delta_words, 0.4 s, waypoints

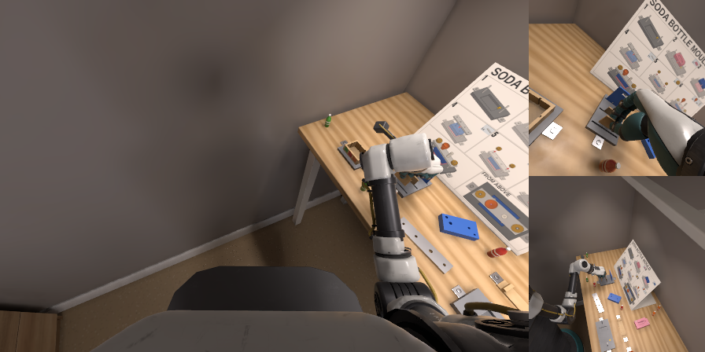R 410 555 371, 9 99 5, 89 -11 44, 0, tips 15 41 124, 23 55 125, 6 54 125, -10 41 57, -21 41 52. Base. Camera 615, 0 84 55, 100 0 0

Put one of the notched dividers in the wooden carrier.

R left 30 up 40 away 30 ccw 23t501514494i499494498m499492496r500501499l500500500 B500500500
